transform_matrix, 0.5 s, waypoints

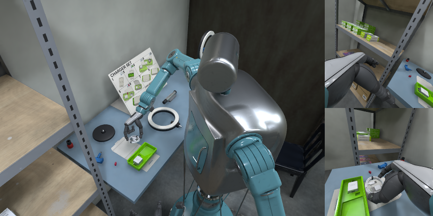R 366 -262 90, 2 59 -80, 100 2 4, 37, tips 15 12 124, 15 83 125, 6 45 63. L 372 151 126, 9 -87 -49, -99 -12 1, 96, tips 15 12 123, 21 -106 124, 4 -106 125. Base. Camera 391 576 1037, -16 -73 -67, -97 23 -1
right matrix: -0.044 0.999 0.022 0.366 0.804 0.023 0.594 -0.262 0.592 0.044 -0.805 0.090; gripper: 0.037; thumb: 0.015 0.012 0.124; index: 0.015 0.083 0.125; middle: 0.006 0.045 0.063
left matrix: 0.069 -0.993 0.094 0.372 -0.483 -0.116 -0.868 0.151 0.873 0.015 -0.488 0.126; gripper: 0.096; thumb: 0.015 0.012 0.123; index: 0.021 -0.106 0.124; middle: 0.004 -0.106 0.125
base: 0.000 0.000 0.000

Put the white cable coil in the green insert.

right matrix: -0.389 0.903 -0.182 0.362 0.749 0.425 0.509 -0.230 0.536 0.062 -0.842 0.088; gripper: 0.022; thumb: 0.016 0.022 0.123; index: 0.016 0.072 0.125
left matrix: 0.069 -0.993 0.094 0.372 -0.483 -0.115 -0.868 0.151 0.873 0.015 -0.488 0.126
